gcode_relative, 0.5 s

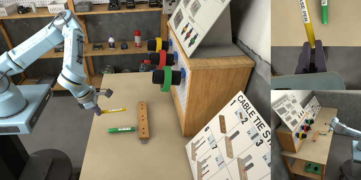R 528 -141 104, 31 11 -94, 15 -99 -6, 12. Camera 705 -761 643, -2 82 -57, 100 -1 -5

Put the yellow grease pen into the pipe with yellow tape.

G91 G1 X20.4 Y100.8 Z55.3 A3.0 B2.0 C-2.7 S0.0
